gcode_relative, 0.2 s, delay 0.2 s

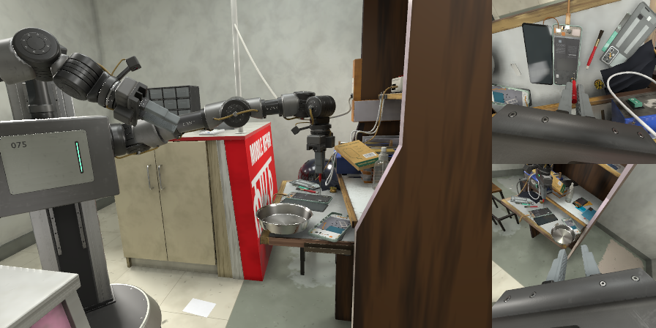R 515 267 299, 34 79 -51, 87 -6 49, 28. L 482 768 102, 0 0 -100, -35 94 0, 9. Camera 1148 75 337, -84 50 -21, 52 85 -5

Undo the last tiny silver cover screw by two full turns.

T2 G91 G1 X-0.2 Y0.6 Z-6.4 A0.0 B0.0 C0.0 S0.3
